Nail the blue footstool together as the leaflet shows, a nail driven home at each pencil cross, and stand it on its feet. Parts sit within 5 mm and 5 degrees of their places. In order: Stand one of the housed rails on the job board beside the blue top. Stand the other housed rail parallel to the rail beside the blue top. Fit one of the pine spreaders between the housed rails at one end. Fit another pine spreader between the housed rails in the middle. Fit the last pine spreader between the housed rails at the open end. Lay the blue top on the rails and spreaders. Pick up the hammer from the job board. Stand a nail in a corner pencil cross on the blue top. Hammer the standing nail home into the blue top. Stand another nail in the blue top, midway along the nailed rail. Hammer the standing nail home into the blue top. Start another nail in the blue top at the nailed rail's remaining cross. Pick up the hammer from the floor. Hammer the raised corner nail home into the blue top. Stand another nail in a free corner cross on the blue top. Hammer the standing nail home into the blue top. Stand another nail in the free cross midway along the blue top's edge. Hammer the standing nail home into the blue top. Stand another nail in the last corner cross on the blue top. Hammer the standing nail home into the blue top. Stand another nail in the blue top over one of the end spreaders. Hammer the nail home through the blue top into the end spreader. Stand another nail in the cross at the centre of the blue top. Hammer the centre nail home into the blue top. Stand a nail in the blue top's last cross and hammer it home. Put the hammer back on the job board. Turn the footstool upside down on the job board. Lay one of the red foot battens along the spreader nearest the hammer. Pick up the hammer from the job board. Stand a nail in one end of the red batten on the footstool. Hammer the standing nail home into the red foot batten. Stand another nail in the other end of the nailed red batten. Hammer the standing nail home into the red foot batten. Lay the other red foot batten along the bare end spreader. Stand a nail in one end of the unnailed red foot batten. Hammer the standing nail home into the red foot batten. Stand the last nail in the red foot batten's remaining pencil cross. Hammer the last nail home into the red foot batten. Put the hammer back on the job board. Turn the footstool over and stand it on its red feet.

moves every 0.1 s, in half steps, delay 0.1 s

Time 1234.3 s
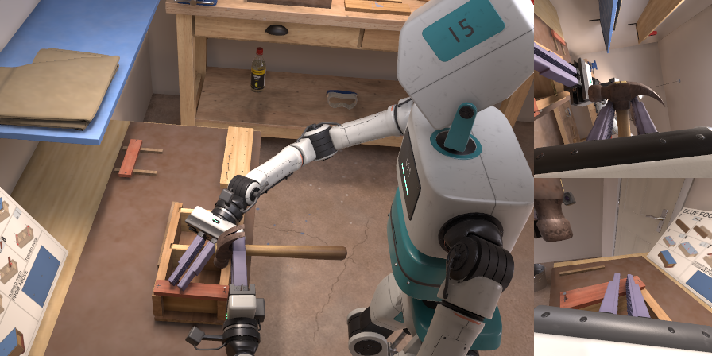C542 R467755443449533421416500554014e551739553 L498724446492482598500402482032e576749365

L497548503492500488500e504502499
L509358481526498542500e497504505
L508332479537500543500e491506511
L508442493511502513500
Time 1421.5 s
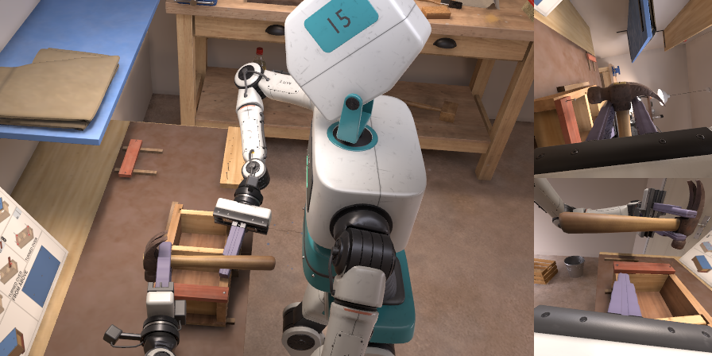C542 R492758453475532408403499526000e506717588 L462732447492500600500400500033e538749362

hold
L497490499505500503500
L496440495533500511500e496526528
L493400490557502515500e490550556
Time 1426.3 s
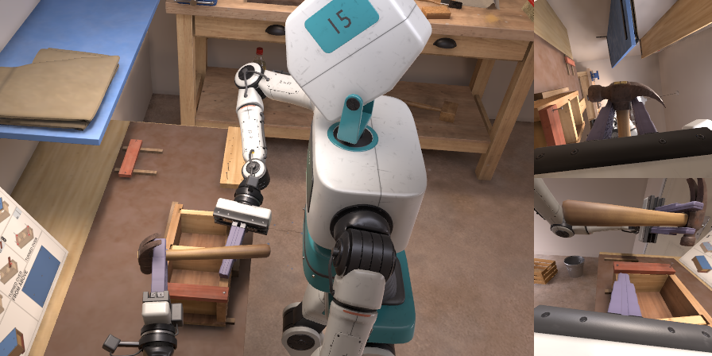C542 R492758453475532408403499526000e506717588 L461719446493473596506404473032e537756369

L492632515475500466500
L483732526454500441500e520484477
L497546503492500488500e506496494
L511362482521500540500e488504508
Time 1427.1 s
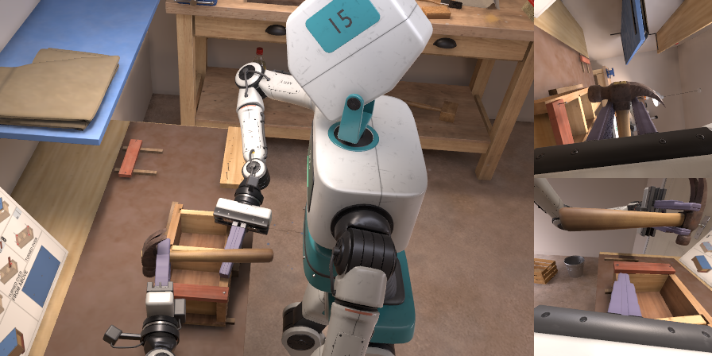C542 R492758453475532408403499526000e506717588 L462731447491499600500400499032e539748361

hold
hold
hold
hold
L498496501
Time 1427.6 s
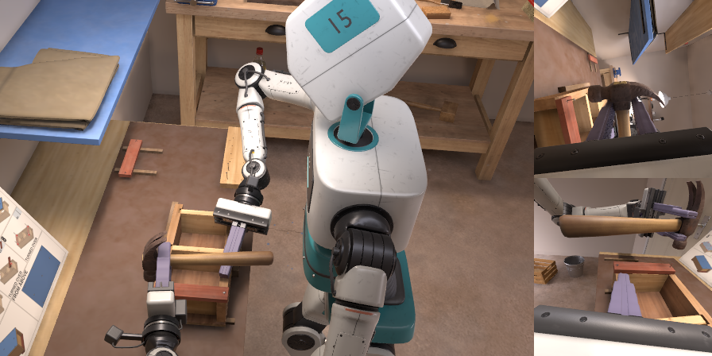C542 R492758453475532408403499526000e506717588 L462732447491500600500400500032e539748361

hold
hold
L500498500
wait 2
L499448496527504506500
L497406490550506513500
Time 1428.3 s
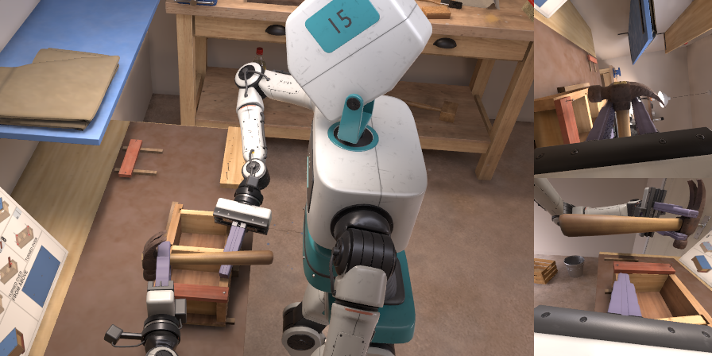C542 R492758453475532408403499526000e506717587 L462730447491498600501400498032e538750363

L495428491537502509500
L496498501510500497500
L490642520473500460500e517488482
L486734528453500437500e515480474
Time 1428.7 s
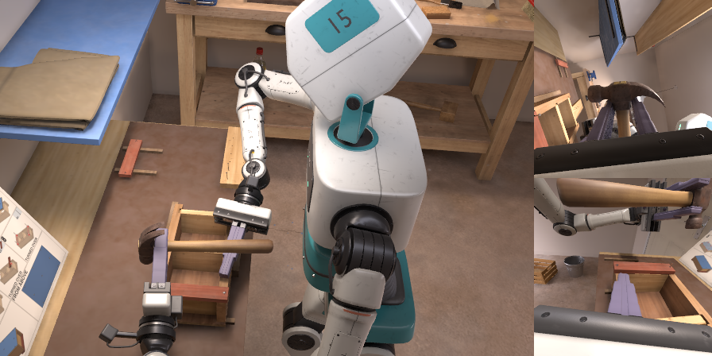C542 R492758453475532408403499526000e506717588 L461723447493479598501402479032e538753366

L499550503490500488500
L510358480523498541500
L507332477537500543500
L506446494511502513500
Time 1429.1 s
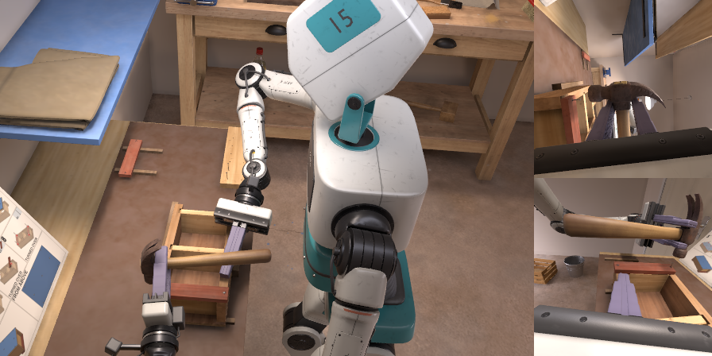C542 R492758453475532408403499526000e506717588 L461722446493479597502402479032e537754367

L491634518474500464500e515490483
L485732526453498439500e516482476
L497548503492500488500e507496496
L510356480528500542500e492510513
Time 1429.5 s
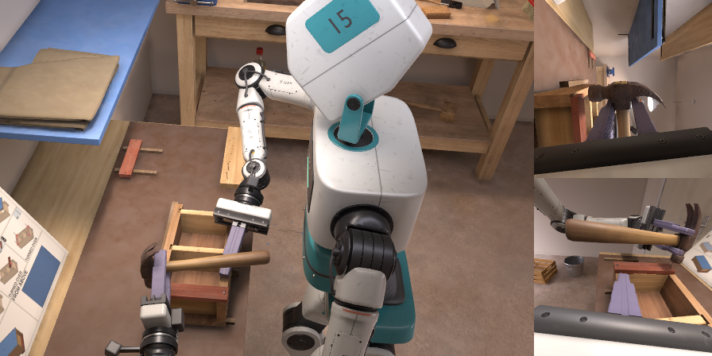C542 R492758453475532409403499526000e506717587 L460740449490493599484402491034e539752365

L507332477535500544500
L506444492508500512500
L493632517472500465500
L485732526453500439500e514484479
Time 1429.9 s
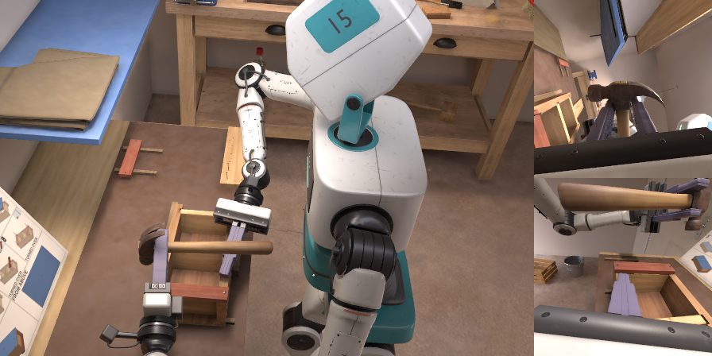C542 R492758454475532408403499526000e506717588 L461724447493480598501402480031e538753366

L497550503494500487500e506496494
L508354479530498541500
L507330477535500544500
L508444493509500514500
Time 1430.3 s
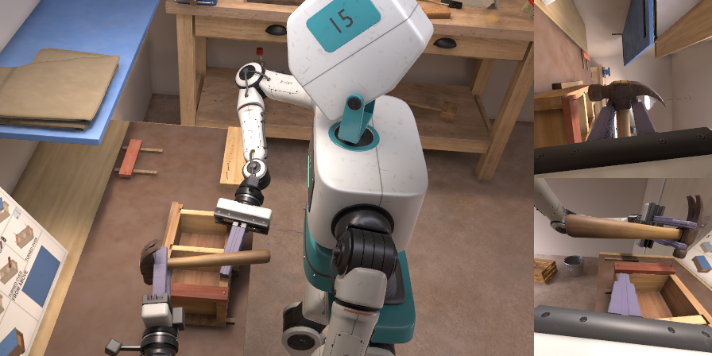C542 R492758453476532408403499526000e506717587 L461722446493478597502403478031e537754367

L493634517472500465500
L485732526453500439500e514482479
L497548503492500488500e506494492
L509354481525498540500e492508509
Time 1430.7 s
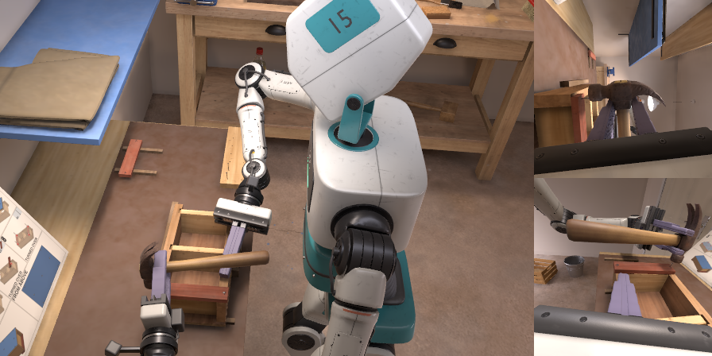C542 R492758453475532409403499526000e506717587 L460741449491492599485402491032e539752365

L507330477537500543500e486514517
L508444491511502515500
L492634515476500466500
L485732526453500439500
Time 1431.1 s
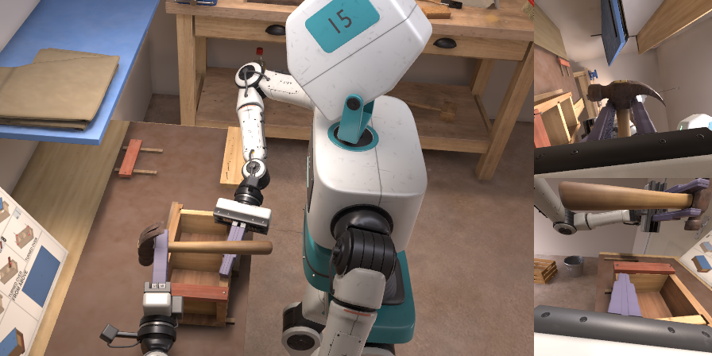C542 R492758454475532408403499526000e506717588 L461724447493480598501402480031e538753366

L497548505492500488500e506494494
L509354482528498542500e492504507
L508330479535500544500e486512515
L508444491508500512500e492500502
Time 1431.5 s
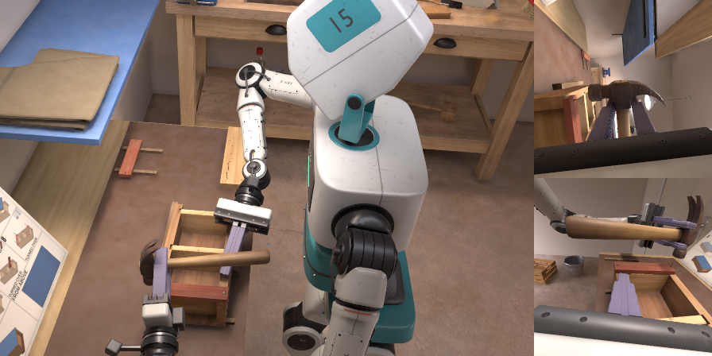C542 R492758453475532408403499526000e506717588 L461722446493477597503403478031e537754367

L492634515471500463500e514488483
L483730526453500439500e512484479
L497548503492500488500e505498496
L509354481528498542500e491508511
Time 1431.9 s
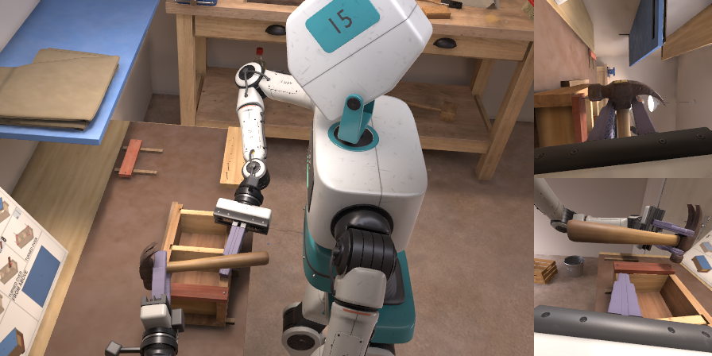C542 R492758453475532409403499526000e506717587 L460741449491493599484402491032e539752365

L508330479537500543500e487514519
L508444493511502513500e494502506
L493632517474500464500e514490485
L483730526453500439500e512484479
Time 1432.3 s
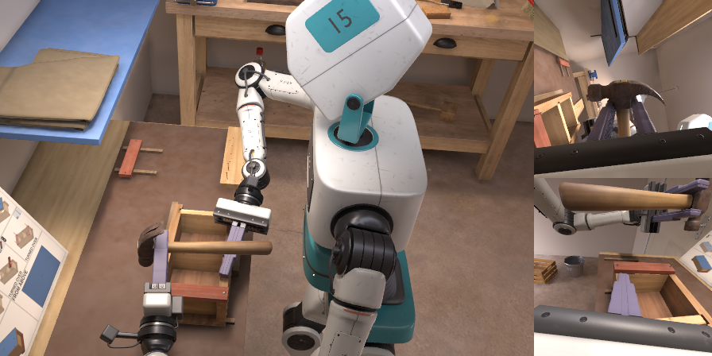C542 R492758454475532408403499526000e506717588 L461724447493480598501402480031e538752365

L497548503492500488500e505498496
L510354480528498542500e493510513
L508330479537500543500
L506444492509502514500
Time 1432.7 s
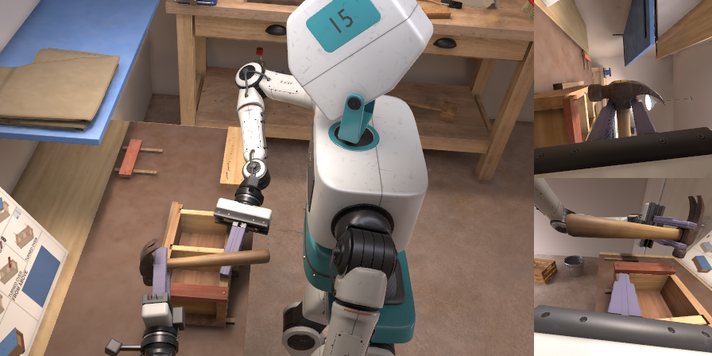C542 R492758453475532408403499526000e506717588 L461722446493478597502402478031e537753367

L492632515475500466500
L485730526455498439500e515486483
L497548505494500487500e507498496
L511362482522500541500e491504505
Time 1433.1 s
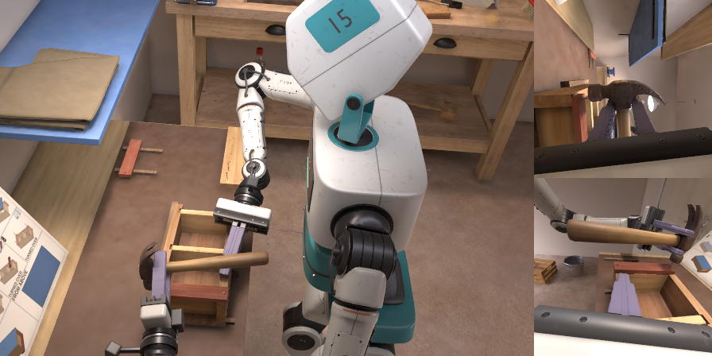C542 R492758453475532409403499526000e506717587 L460741449490493599484402491032e539752365

L509380482510500537500
L512506498469500508500
L508552504468498493500
L500520500489498497500
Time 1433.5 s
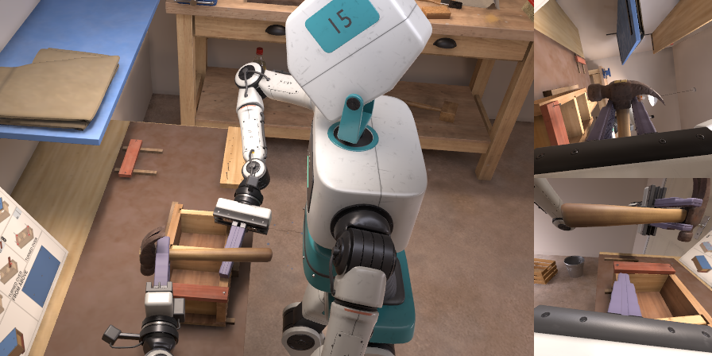C542 R492758453475532408403499526000e506717588 L462731447492498600501400498031e539747361

hold
hold
L496444495534502502500
L494402489563504505500
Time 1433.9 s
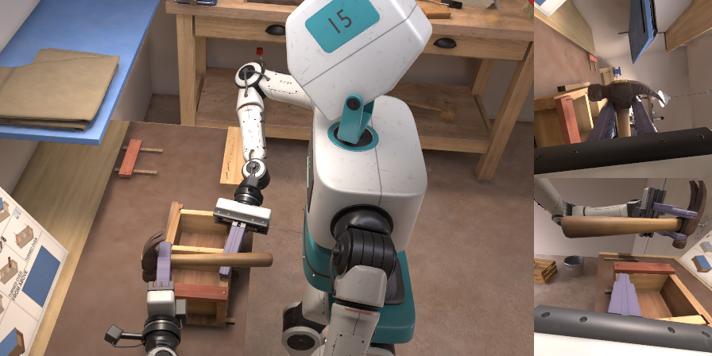C542 R492758453475532408403499526000e506717588 L462730447492498600500400498031e539750363

L495428491547504504500
L496498501513502494500
L489642518473500460500e521486479
L486734528452498440500e520480471
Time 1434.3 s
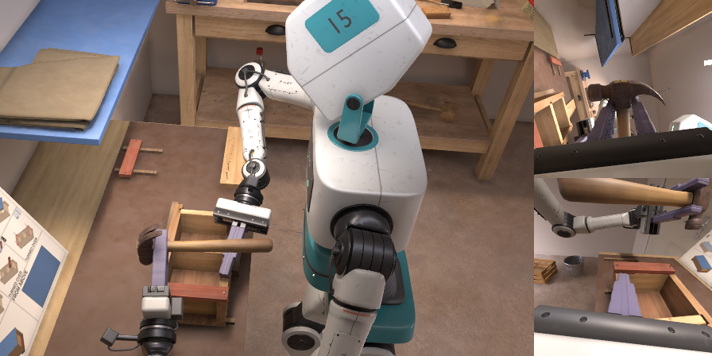C542 R492758453475532408403499526000e506717588 L461723447493474596497404474031e539754367

L497550505492500488500e506496494
L509354482525498540500e487508512
L508330479535500544500
L508446491511502513500
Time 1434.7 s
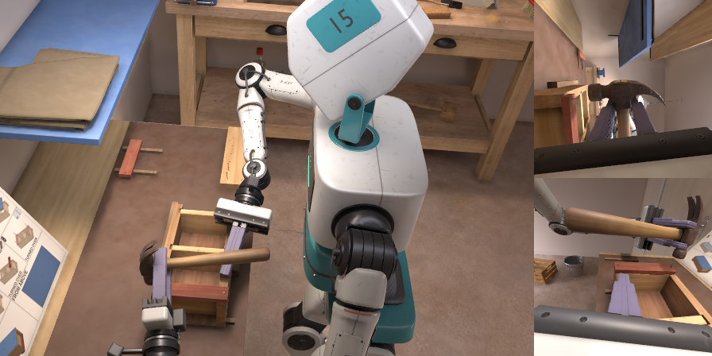C542 R492758453476532408403499526000e506717588 L461722446492472596499404472031e538755369

L490636516474500464500
L483732526453500437500e519480473
L499546504492500488500e505492490
L511354482525498540500e489508512
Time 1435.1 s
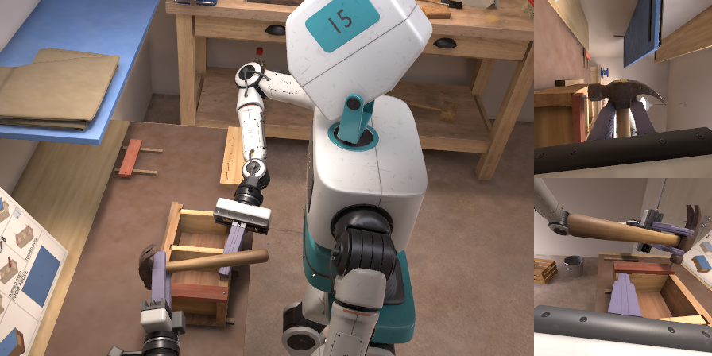C542 R492758453475532409403499526000e506717587 L460740449489487599481403485032e540753366

L508330479537500543500e481516521
L506444492511502513500
L490634516475500466500
L485732526453500439500
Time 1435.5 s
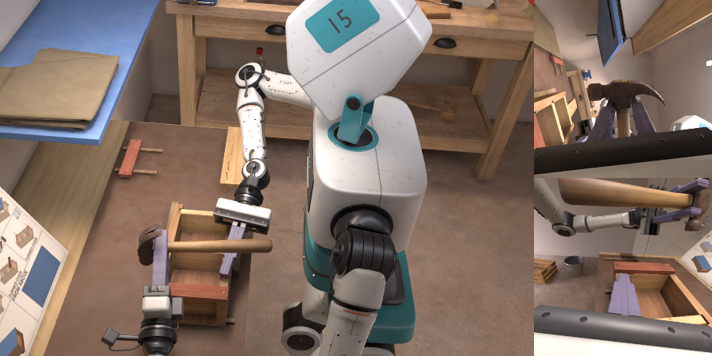C542 R492758454475532408403499526000e506717588 L461724447493475596497403474031e539754367

L499546504492500488500e506496494
L509354482528498542500e489506512
L507330477537500543500
L508444491511502513500
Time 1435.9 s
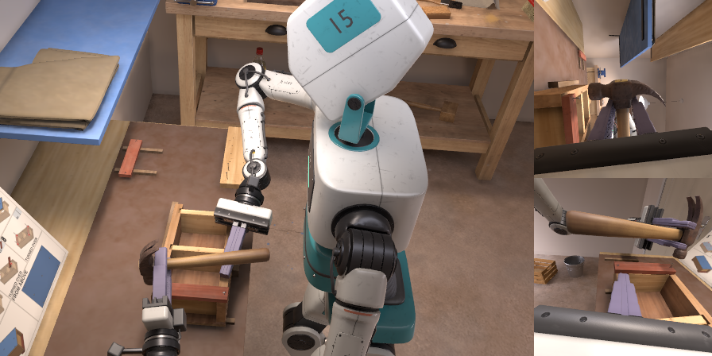C542 R492758453475532408403499526000e506717588 L461722446492473596498404473030e538755368

L493632517475500466500
L483730526454498441500e518486477
L497546503492500488500e506496494
L509354481527498540500e487508512
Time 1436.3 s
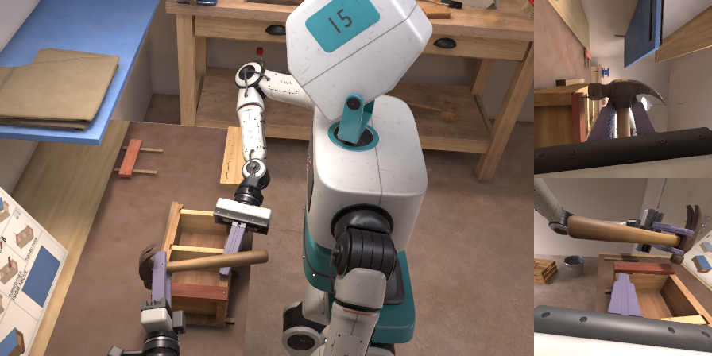C542 R492758453475532409403499526000e506717587 L460741449489487599481403485032e540753366

L507330477537500543500
L508444493511502513500
L493632517475500466500
L483730526454500441500e518484477
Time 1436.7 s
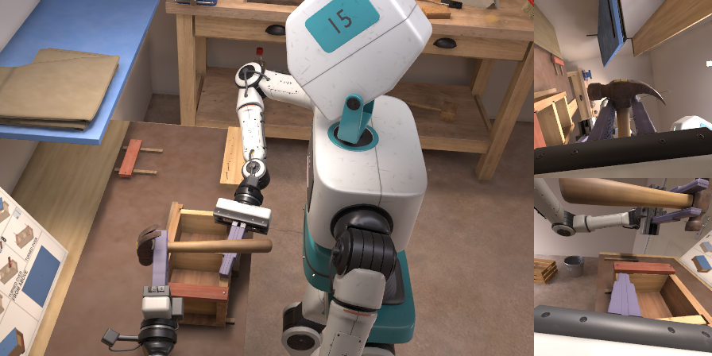C542 R492758454475532408403499526000e506717588 L461724447492475596497403474030e540754367

L497546503492500488500e505494494
L509354481527498540500e489508512
L507330477537500543500
L508446491511502513500
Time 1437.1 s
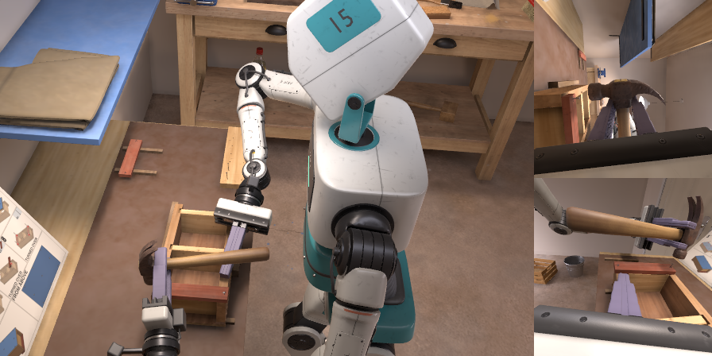C542 R492758453475532408403499526000e506717588 L461722446492473596498404473030e538755368

L493632517475500466500
L483730526453500439500e518484477
L497546503492500488500e506494494
L509362481522498541500e492502507
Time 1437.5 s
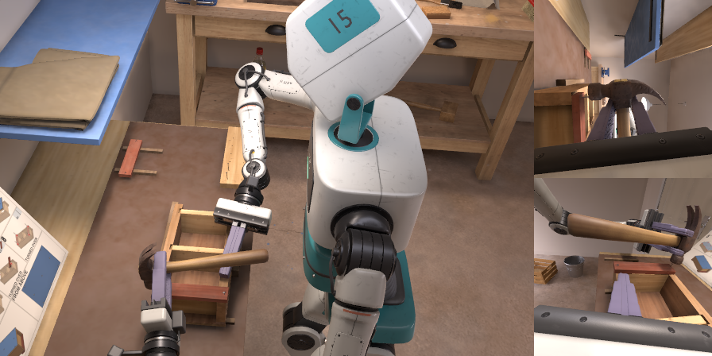C542 R492758453475532409403499526000e506717587 L460741449489487599481403485032e540753366

L509380482503502541500
L512508498457500516500
L505552503463498501500
L500520500487500500500
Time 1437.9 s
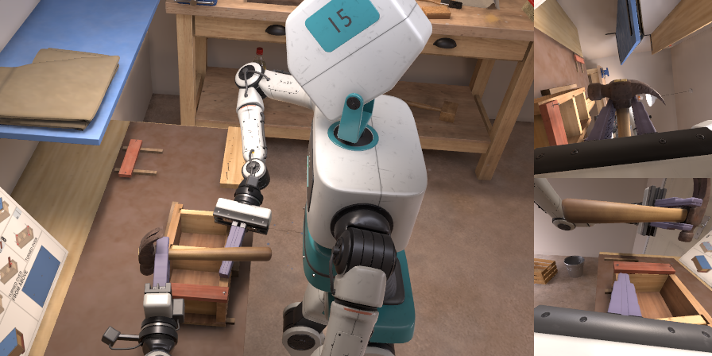C542 R492758453475532408403499526000e506717588 L462731447492498600500400498030e539747360

hold
hold
L501448496532500502500
L500406494558502505500
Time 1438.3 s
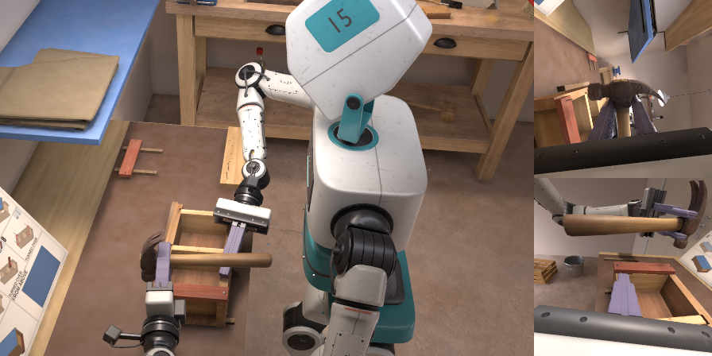C542 R492758453475532408403499526000e506717588 L462730447492497600500400497030e539749363

L500432494543502503500
L498500501511500494500
L489642518473500462500e519488479
L486730528452500440500e514480470
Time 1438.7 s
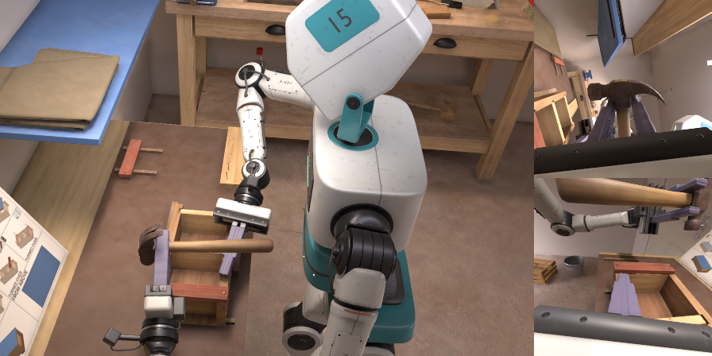C542 R492758453475532408403499526000e506717588 L462724447492476597497403476030e540753366

L497550505489500487500e506496492
L509356481525498540500e491508511
L507332477537500543500
L506446492511500513500
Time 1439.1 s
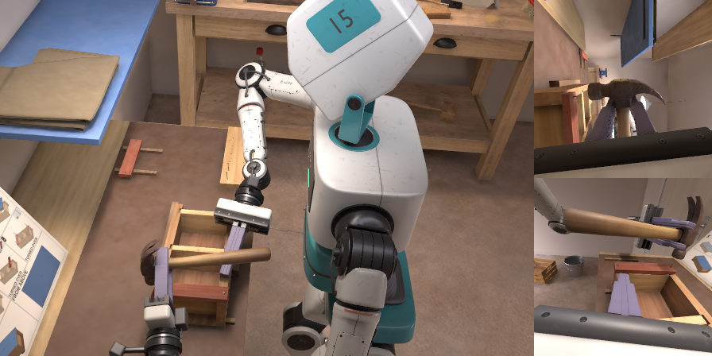C542 R492758453475532408403499526000e506717588 L461722446492474596499403474030e539754367

L491634518474500464500
L483730526453500439500e514482477
L497548503492500488500e506494492
L509356481526498542500e491508511
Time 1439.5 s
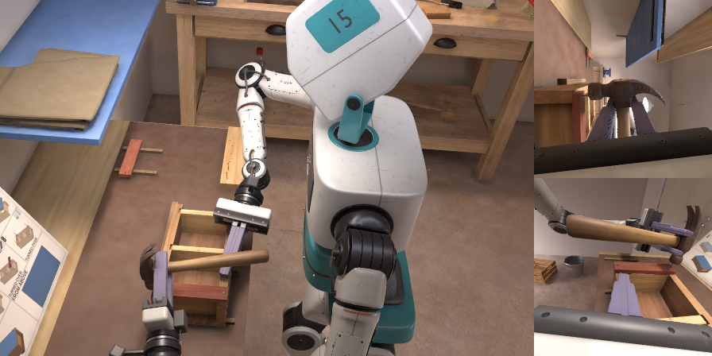C542 R492758453475532409403499526000e506717587 L461741449489489599481403487032e541752365

L507332477537500543500
L508444493510500512500
L493632517474500464500
L483730526453500439500e512482477
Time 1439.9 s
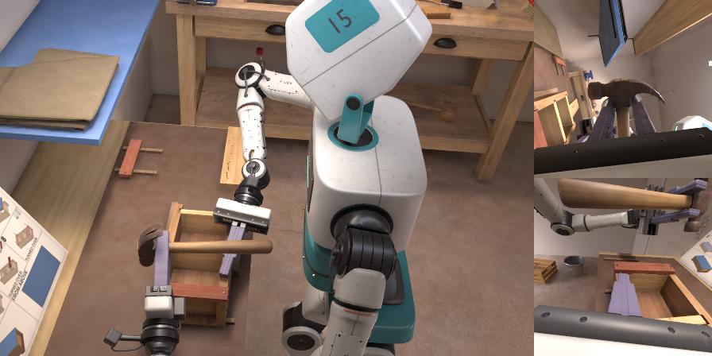C542 R492758454475532408403499526000e506717588 L462724447491477597497403476030e541753366

L497548503492500488500e502494493
L509356481526498542500e489508512
L508330479535500544500
L506444494510502512500
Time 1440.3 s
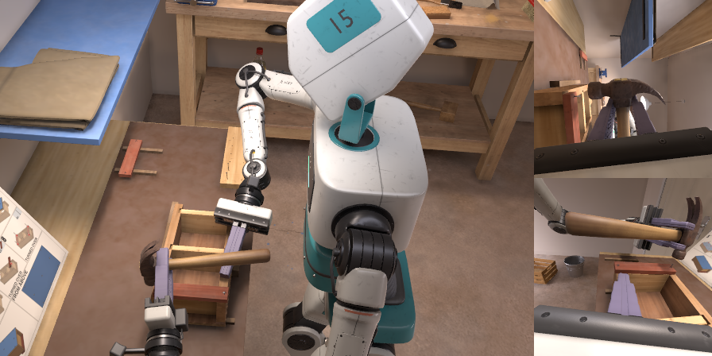C542 R492758453475532408403499526000e506717588 L461723446492474596500403474030e539754367

L493634517473502462500
L483730524453500439500e513480475
L497546503492498488500
L509356481526498542500
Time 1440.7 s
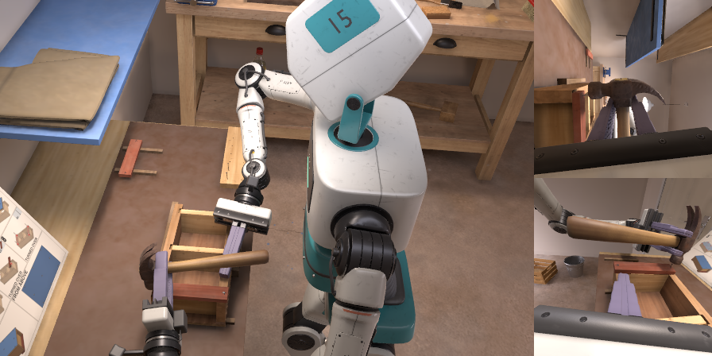C542 R492758453475532409403499526000e506717587 L461741449489489599481403487031e541752365

L507330477537500543500
L506444492511500513500
L493632517474500464500e515484481
L485728526455500439500e513478475
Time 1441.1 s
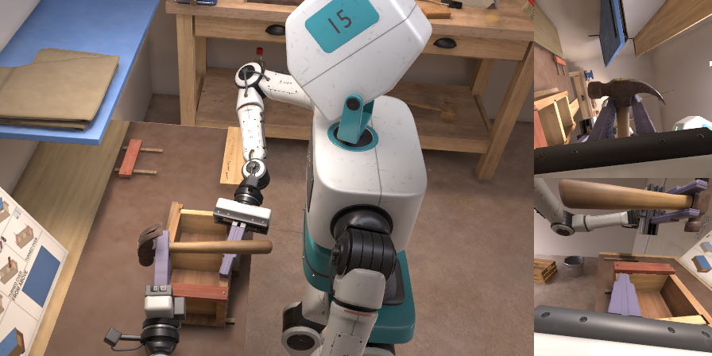C542 R492758454475532408403499526000e506717588 L462724447492477597497403477030e540753365

L499546503492500488500e505496494
L509356481528498542500e490512514
L505330477537500543500
L506444492511502513500
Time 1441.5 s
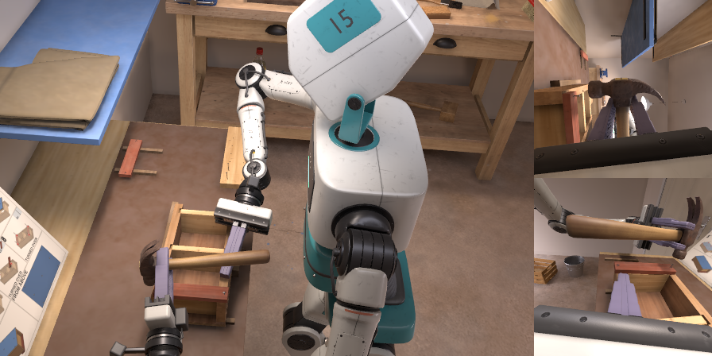C542 R492758453475532408403499526000e506717588 L461723447492475596498403474030e539754366

L493630517475500466500
L485730526454500441500e515484481
L497546503492500488500e506496494
L509362481521498540500e491502505
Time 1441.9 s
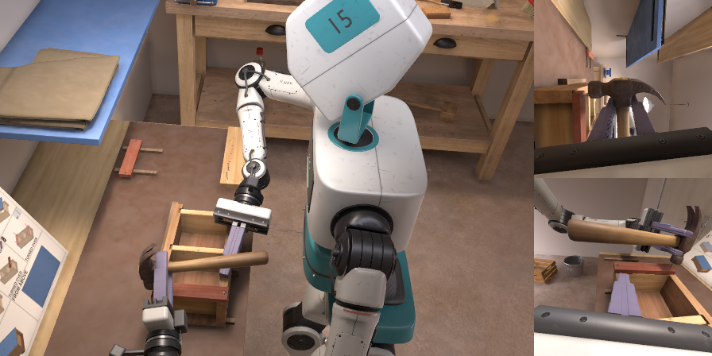C542 R492758453475532409403499526000e506717587 L461741449489489599481403487031e541752365

L507378483504502541500
L508504498459500517500
L501550502465498501500
L497520499487500500500
